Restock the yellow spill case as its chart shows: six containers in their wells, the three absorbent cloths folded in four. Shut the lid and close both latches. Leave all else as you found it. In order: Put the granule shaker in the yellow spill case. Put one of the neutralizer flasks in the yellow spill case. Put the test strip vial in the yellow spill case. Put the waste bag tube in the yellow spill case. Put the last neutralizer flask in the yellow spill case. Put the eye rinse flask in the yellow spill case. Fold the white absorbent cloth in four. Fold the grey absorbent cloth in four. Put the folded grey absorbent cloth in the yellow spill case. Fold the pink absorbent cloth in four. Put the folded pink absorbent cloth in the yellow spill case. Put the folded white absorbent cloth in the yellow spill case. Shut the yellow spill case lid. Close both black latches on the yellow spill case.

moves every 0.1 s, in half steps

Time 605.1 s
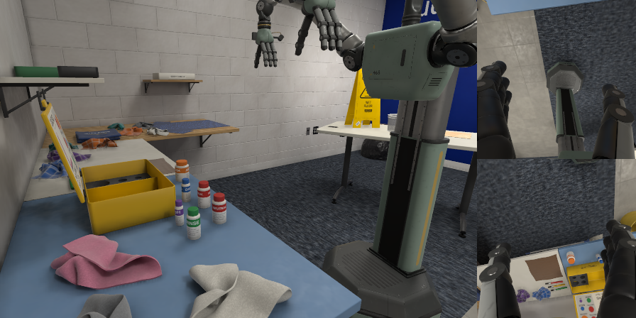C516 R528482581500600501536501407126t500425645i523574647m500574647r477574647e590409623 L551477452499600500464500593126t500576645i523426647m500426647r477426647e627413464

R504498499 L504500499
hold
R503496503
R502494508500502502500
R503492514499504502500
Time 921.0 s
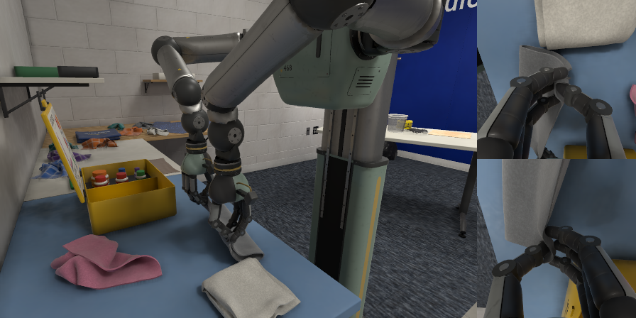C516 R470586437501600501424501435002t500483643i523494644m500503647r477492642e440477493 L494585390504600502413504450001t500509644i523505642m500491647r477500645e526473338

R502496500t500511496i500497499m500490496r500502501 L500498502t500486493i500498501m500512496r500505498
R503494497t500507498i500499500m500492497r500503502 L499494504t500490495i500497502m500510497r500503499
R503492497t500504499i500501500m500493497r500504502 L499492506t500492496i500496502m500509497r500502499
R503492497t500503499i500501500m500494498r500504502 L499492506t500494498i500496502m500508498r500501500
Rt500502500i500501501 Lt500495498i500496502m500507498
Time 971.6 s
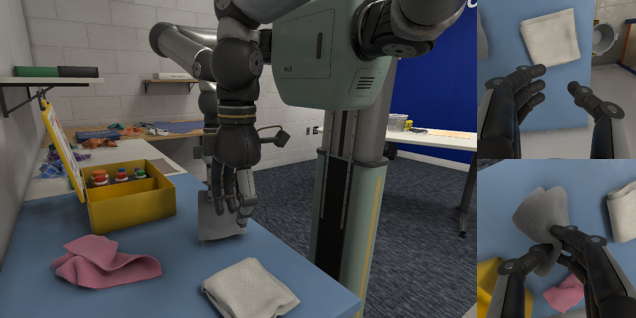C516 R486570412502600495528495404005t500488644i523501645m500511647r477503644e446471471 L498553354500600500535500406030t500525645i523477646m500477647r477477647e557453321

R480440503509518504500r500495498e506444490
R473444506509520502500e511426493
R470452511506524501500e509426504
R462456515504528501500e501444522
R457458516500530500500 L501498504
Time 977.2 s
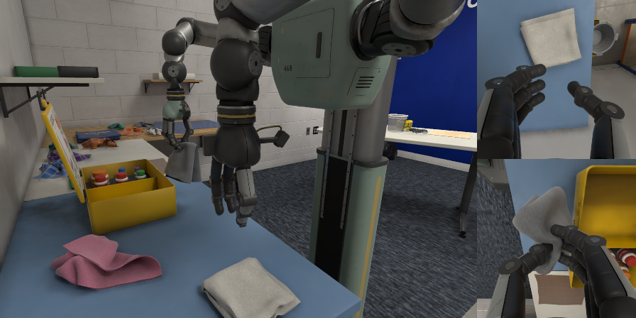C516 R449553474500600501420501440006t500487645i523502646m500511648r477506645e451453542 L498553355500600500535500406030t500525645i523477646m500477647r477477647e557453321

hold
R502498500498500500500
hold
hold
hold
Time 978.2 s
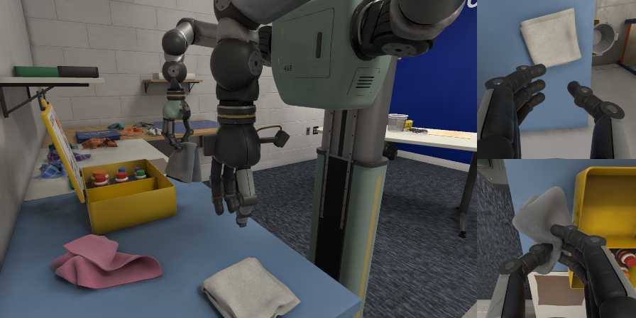C516 R449553474500600500420500440006t500487645i523502646m500511648r477506645e451453542 L498553355500600500535500406030t500525645i523477646m500477647r477477647e557453321

R500514502
R500524502500502502500
R498530500
R488532494498502500500
R476530487496504499500
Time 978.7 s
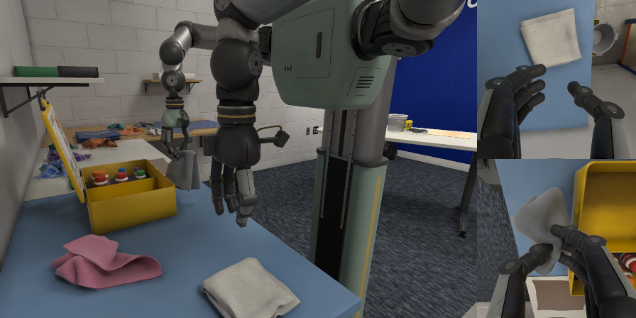C516 R447560474500600499419500442006t500487645i523502646m500511648r477506645e449457541 L498553355500600500535500406030t500525645i523477646m500477647r477477647e557453321

R467520483498504499500
R462510478498504499500
R460506477498504499500
R462508476498504499500
R462508476496504501500
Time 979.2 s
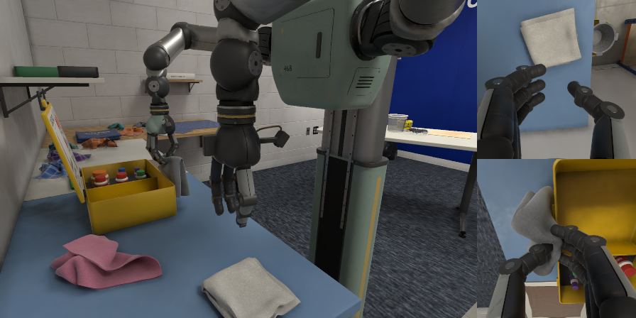C516 R436564468502600497417500445006t500487645i523502646m500511648r477506645e447459535 L498553355500600500535500406030t500525645i523477646m500477647r477477647e557453321

R462510476496504501500
R464514478498504499500
R464518478498504499500
R464520478
R466520479496502501500
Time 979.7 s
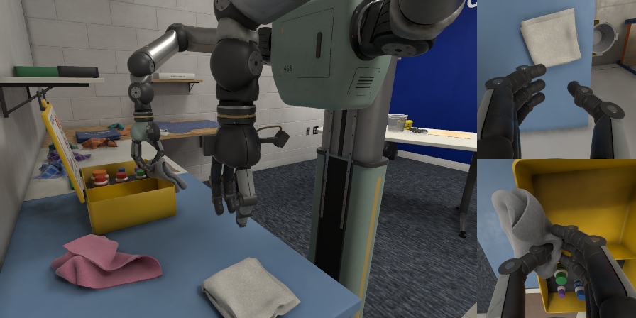C516 R425569461503600495415500447006t500487645i523502646m500511648r477506646e444461528 L498553355500600500535500406030t500525645i523477646m500477647r477477647e557453321

R471520480e491510471
R474516484498502500500e492502467
R481512488498502499500e494504475
R488506493e495508489
R495502497
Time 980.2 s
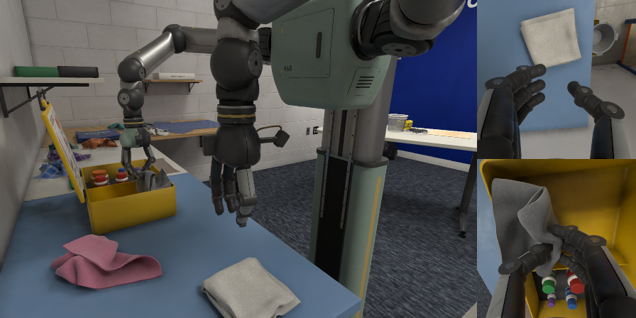C516 R419573458503600493414500448006t500487645i523502646m500511648r477506645e442463522 L498553355500600500535500406030t500525645i523477646m500477647r477477647e557452321

hold
hold
hold
hold
hold
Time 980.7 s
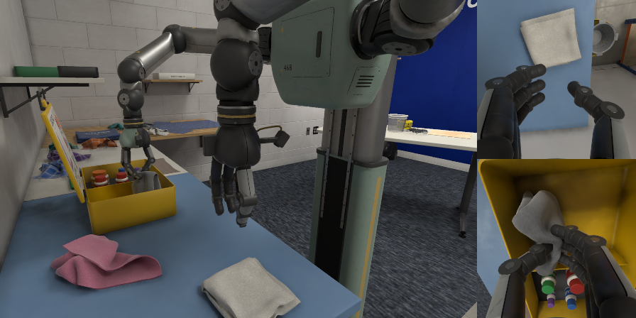C516 R419573458503600493414499448006t500487645i523502646m500511648r477506645e442463522 L498553355500600500535500406030t500525645i523477646m500477647r477477647e557452321

hold
hold
hold
hold
hold
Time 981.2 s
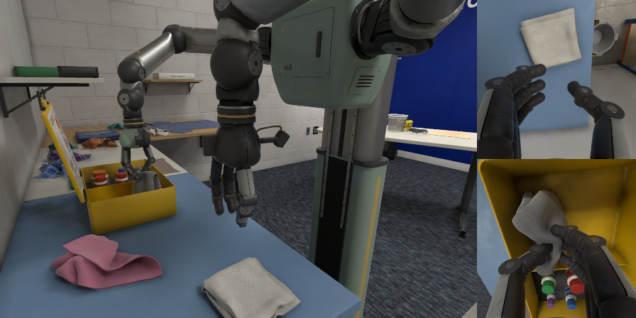C516 R419573458503600493414499448006t500487645i523502646m500511648r477506645e442463522 L498553355500600500535500406030t500525645i523477646m500477647r477477647e557452321

hold
hold
hold
hold
R502498500500502500500
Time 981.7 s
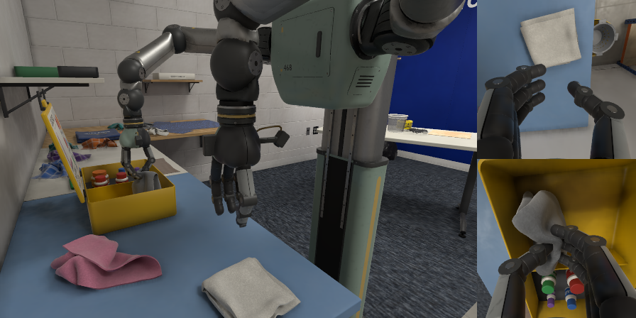C516 R419573458503600493414499449006t500487645i523502646m500511648r477506645e442463522 L498553355500600500535500406030t500525645i523477646m500477647r477477647e557452321

R498500499
R493502496
R491502496
R493502496
R493502496
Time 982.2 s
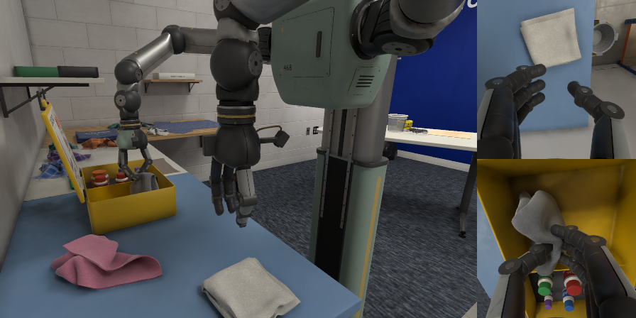C516 R417574457503600493414500449006t500487645i523502646m500511648r477506646e441464520 L498553355500600500535500406030t500525645i523477646m500477647r477477647e557452321

R491500496
R491500496
R493502496
R493502496
R493502496
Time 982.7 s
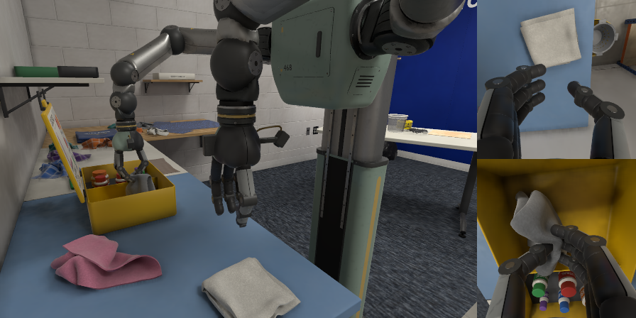C516 R414575455503600493414500449006t500487645i523502646m500511648r477506645e441465518 L498553355500600500535500406030t500525645i523477646m500477647r477477647e557452321

R493502497
R493502497
R493502496
R493502496
R493504496502500500500
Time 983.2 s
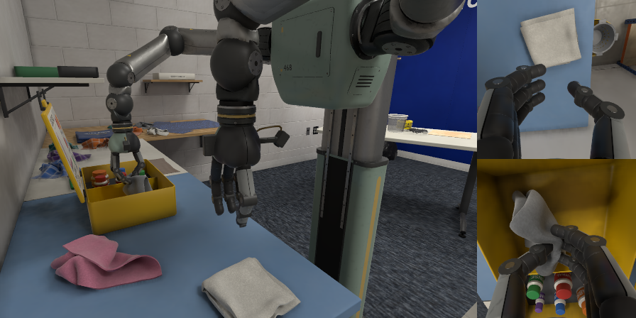C516 R412576454503600494414500449006t500487645i523502646m500511648r477506646e440466516 L498553355500600500535500406030t500525645i523477646m500477647r477477647e557452321

R493504496
R493504497
R495504497
R495504497498502500500
R493504497
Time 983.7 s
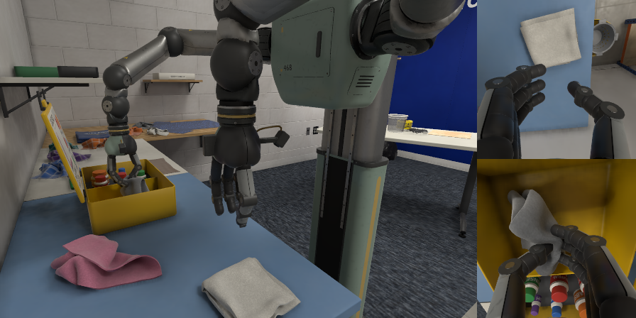C516 R409578453504600494414500450006t500487645i523502646m500511648r477506645e440467513 L498553355500600500535500406030t500525645i523477646m500477647r477477647e557452321

R493504497
R493504496
R495506495
R495506497
R495506497
